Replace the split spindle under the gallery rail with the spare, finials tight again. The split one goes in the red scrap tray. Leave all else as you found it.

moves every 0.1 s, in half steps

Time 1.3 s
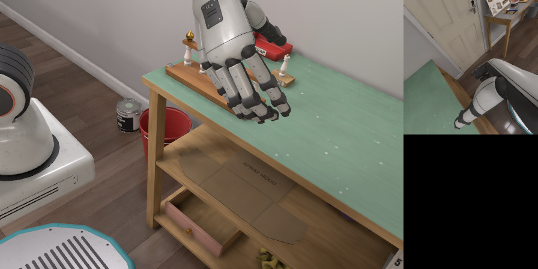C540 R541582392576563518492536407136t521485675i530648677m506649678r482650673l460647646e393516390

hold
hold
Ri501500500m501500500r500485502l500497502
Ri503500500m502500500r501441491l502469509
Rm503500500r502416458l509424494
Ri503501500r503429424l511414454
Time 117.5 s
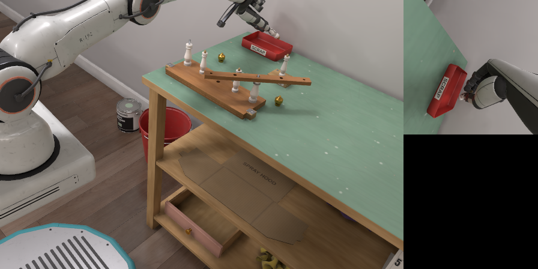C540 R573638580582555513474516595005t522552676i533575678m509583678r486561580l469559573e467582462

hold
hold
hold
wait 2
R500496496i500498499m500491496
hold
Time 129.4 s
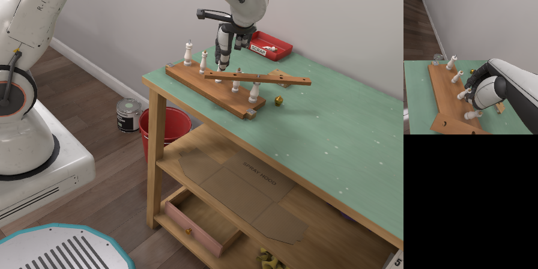C540 R530640504500600506502494600004t521552676i534583678m509573677r486561580l469559572e456530420

Rt501505499i499495499
R500498500t500499500i500499500
Ri500501500m500501500
Rt500498500i500502500m500502500
R498496498t500498500i500502500m500503500
R498494498t500498500i500503500m500504500
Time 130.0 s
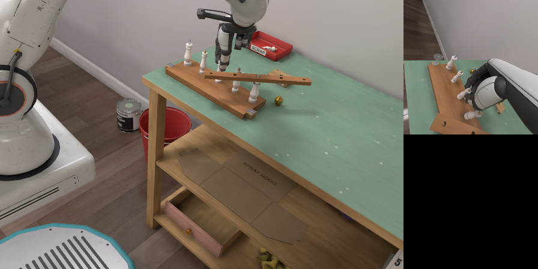C540 R530639504500600506502494600010t520549676i534586678m509576677r486561580l469559572e456530420

R498480498t500492500i500508499m500514500r500499502l501498503
R500466496t501486501i500513500m500520501r500497509l501496505
R510454488502502498500m500518501r500499507l500499506
R524452474502500496500i500505500r500499504l500499504
R547462453500496498500r500500503
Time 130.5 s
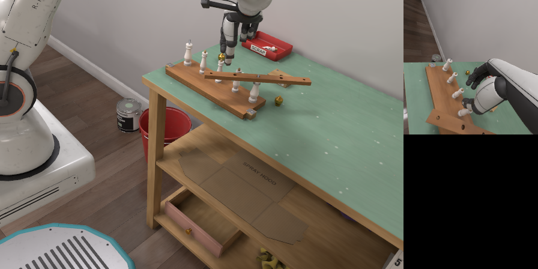C540 R534629500502600507502493600041t521536677i534598678m509597678r486559587l469556579e453528417

R567478435498492500500l501500502
R573488431496490502500r500500503l501500502
R569490435496492500500r500500503l501500502
R555496447496494500500r500500503l500500502
R541502457l500500502
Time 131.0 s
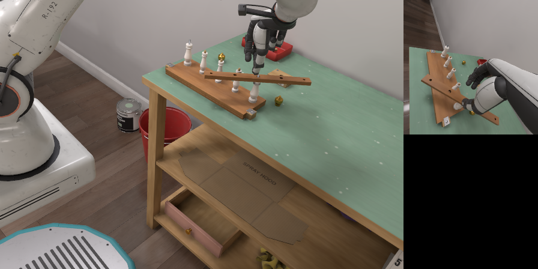C540 R551627485501600505495495600042t521535677i534598678m509598678r486558591l470556582e464534414

R524508474498500502500r500499502l500500503
R512510488
R504508496498500500500
Rl501499501
hold
R498498498
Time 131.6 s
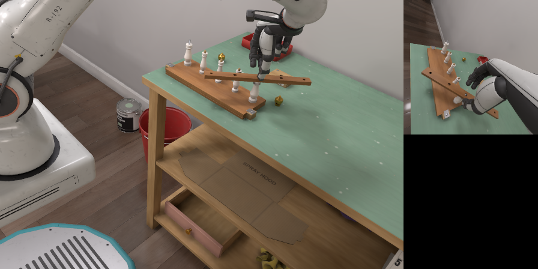C540 R554629481500600504495496600042t521535677i534598678m509598678r486557594l470555585e468537414

hold
hold
hold
R498510500t500506499i500496500m500496500
R498520498
R498524498t500506500m500496501
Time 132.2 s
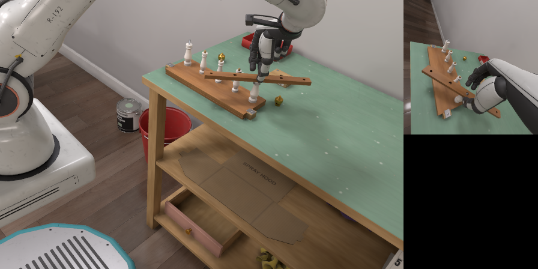C540 R554631481500600504495496600034t521539676i534595678m509595678r486557594l470555585e468537414

R498518498i500496500m500496500
R498512498t500503500m500495500
R498508500t500504500i500496501m500494500
R498504500t500504500i500496500m500495500
Rt500504500i500495500m500495500
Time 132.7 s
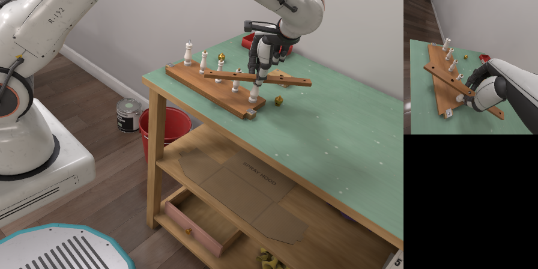C540 R554635481500600504495496600024t521544677i534589678m509588678r486557594l470555585e469538414

Rt500499500i500497500m500500499
Rt501509497i499496499m500495498r500500499l500501498
Rt502519494i498492497m499492496r500500496l501500496
Rt502527491i498489496m499488495l501501496
Rt502525492r500500496l501501496
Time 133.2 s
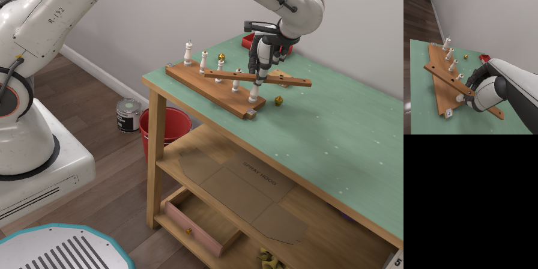C540 R554635481500600504495496600021t522545676i534588678m509587678r486557590l470556582e469538414

Rr500500496l501501496
Rr500500496
R498494498r500501496l500501497
R498490498r499501496l500501497
R498484500
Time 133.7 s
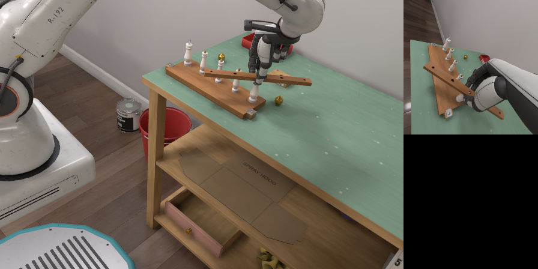C540 R554634481500600504495496600020t521546676i534588678m509587678r486558584l470558576e469538414

R500480500r499501496l500501497
R500476500
R498476498
R498478498r500502498l500501498
R496480500
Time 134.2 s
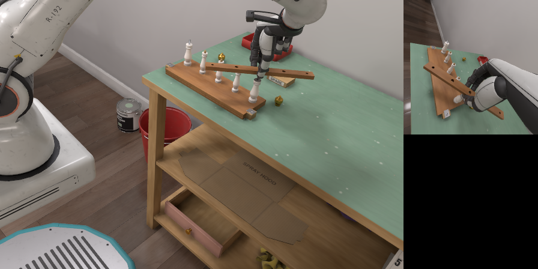C540 R554629481500600504495496600020t521546676i534588678m509587678r486559580l469559573e468536413

R486488510500504500500
R474492522500512500500
R466496530500522500500
R462494531500530500500
R456496535500540500500
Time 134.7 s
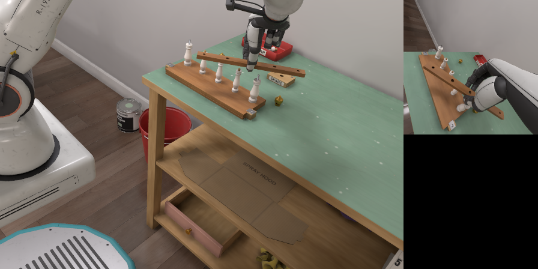C540 R547627488500600504515497599020t521546676i534588678m509587678r486560579l469560572e460531414

R451494541502544500500
R453494539502544498500
R458496535500542498500
R460496533500536498500
R466496530500530498500
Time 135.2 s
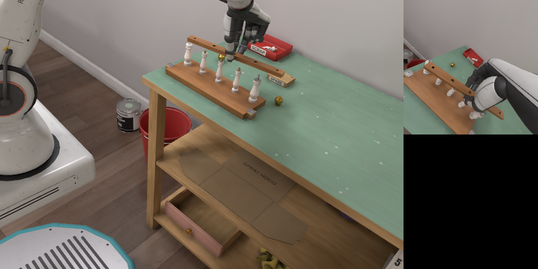C540 R536627498501600504551495586020t521546676i534588678m509587678r486560579l469560572e444522414

R472496524500526500500
R474498520500522500500
R478500516500516500500
R482502514500510500500
R486508510500506498500
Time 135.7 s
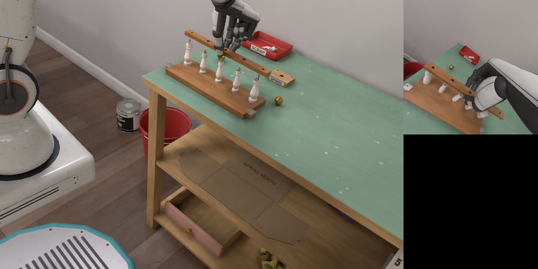C540 R530627503502600505564495576020t521546676i534588678m509587678r486560579l469560572e438521414

R490512506
R494508502
R498502500
hold
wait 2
R496496502
